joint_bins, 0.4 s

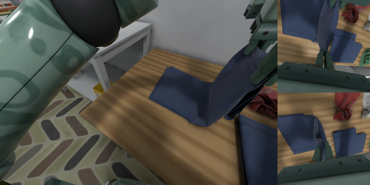R joints 147 35 -99 84 -130 151 4, 566 -236 1010, -6 -17 -98, -31 -93 18, 11. L joints 135 -18 -66 68 -123 126 28, 440 -185 1012, 4 -20 -98, -36 -92 17, 6. Torso joints 103. Base. Head 12 50. Camera 263 16 1125, 63 13 -77, 21 -98 0

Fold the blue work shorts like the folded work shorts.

127 110 126 117 143 115 145 19 122 150 128 154 130 131 128 11 127 128 128 128 128 128
